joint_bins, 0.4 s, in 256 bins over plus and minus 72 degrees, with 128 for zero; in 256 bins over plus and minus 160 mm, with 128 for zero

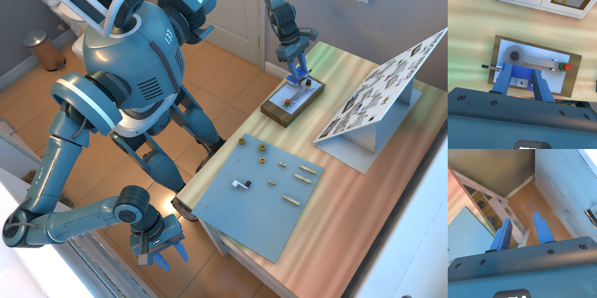R joints 33 71 -24 125 -122 96 67, 434 -380 159, 41 -19 -89, -49 -87 -4, 41. L joints 92 94 -100 130 -107 61 29, 386 365 111, 41 -8 -91, -18 -98 0, 38. Torso joints 363. Base. Camera 677 -365 894, -37 36 -86, 82 57 -12

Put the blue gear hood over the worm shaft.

128 128 128 128 128 128 128 94 127 132 125 126 128 124 122 64 129 128 128 128
